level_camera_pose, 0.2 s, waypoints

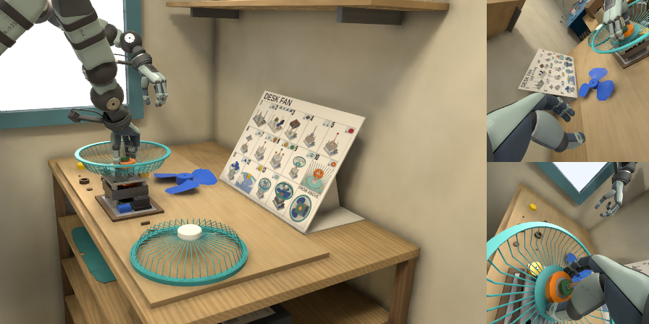R -282 345 1090, 0 100 -1, 20 1 98, 56, tips 13 5 104, 20 73 105, 6 73 105, -8 34 54. L -271 257 1423, 0 100 0, -87 0 49, 29, tips 12 -18 105, 20 -60 105, 5 -60 106, -8 -34 56. Base. Camera 469, 1 30 96, 100 -4 0
R430586522500600499520501598056t500500500i500500500m500500500r500500500 L432564606500600500413500549029t500500500i500500500m500500500r500500500 B500500500

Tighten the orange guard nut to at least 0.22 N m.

R430587522500600500478500598053t500503500i500497500m500498500r500500501 L433564606500600500413500549029r500500499
